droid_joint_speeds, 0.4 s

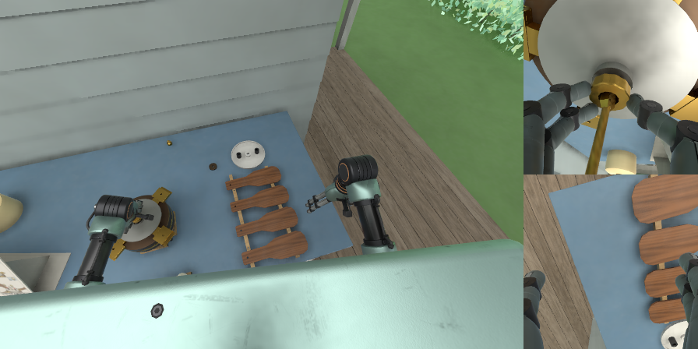R joints -9 10 119 10 -109 -85, 358 -270 246, 0 0 -100, 0 100 0, 126, tips 0 -75 146, 12 74 147, -12 74 147. L joints -12 26 100 4 -75 -7, 413 444 177, 24 33 -91, -95 28 -15, 30, tips 0 24 145, 12 -26 146, -12 -19 145. Torso joints 932. Base. Camera 119 -6 917, 50 -5 -87, -10 -99 0

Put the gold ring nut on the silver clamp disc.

[0.00, -0.01, 0.01, -0.01, 0.00, 0.00, 0.00, 0.000, 0.000, 0.000, 0.000, 0.000, 0.000, 0.000, 0.000, 0.000, -0.23, 0.31, 0.07, 0.47, 0.47, -0.76, 0.88, 0.000, 0.000, 0.000, 0.000, 0.000, 0.000, 0.000, 0.000, 0.000, 0.000, 0.000, 0.000, 0.000]
